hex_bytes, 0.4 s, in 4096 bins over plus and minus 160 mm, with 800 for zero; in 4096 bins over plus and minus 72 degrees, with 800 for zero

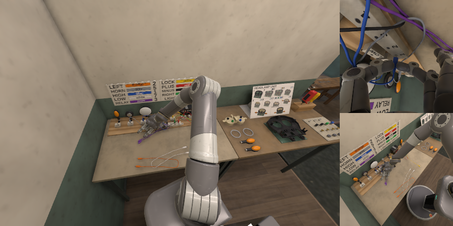R -189 830 683, -54 78 33, -40 11 -91, 3, tips 0 -17 160, 30 94 176, 0 10 160, -30 94 176. Base. Camera 889, 0 71 71, 100 0 0

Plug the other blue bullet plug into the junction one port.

838807844800800800FF380084C7CF8008008008007987A8800800800800800800
